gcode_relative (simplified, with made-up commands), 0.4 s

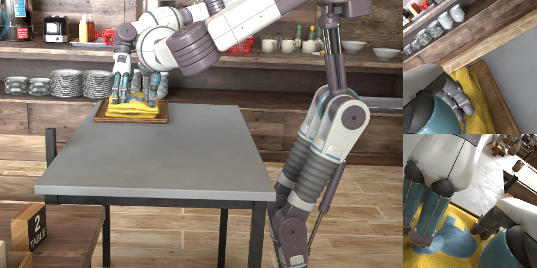R 657 -269 63, 0 0 -100, 11 99 0, 117, tips 22 -9 152, 30 127 154, 6 130 154. L 549 -223 63, 1 0 -100, -12 99 0, 52, tips 21 -22 153, 29 -94 155, 5 -94 154. Base. Camera 474 1657 487, -6 -96 -28, -100 5 5

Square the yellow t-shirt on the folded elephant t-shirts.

T1 G91 G1 X-0.5 Y0.2 Z0.4 A0.0 B0.0 C0.0 S118.6
T1 M100 (index) 0.5 0.8 0.1
T2 G91 G1 X-0.7 Y-0.3 Z-0.3 A0.0 B0.0 C0.0 S53.9
T2 M100 (index) 1.4 0.2 -0.1
T2 M100 (middle) 0.0 0.0 1.0
